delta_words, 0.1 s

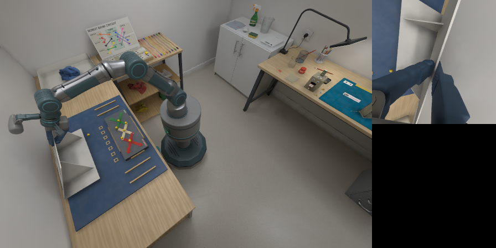R -663 662 350, -41 86 -29, -70 -50 -50, 2. Base. Camera 1778, -2 83 56, 100 2 0

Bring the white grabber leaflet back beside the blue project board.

R right 32 near 39 tipaway 0 close 2 B500500500
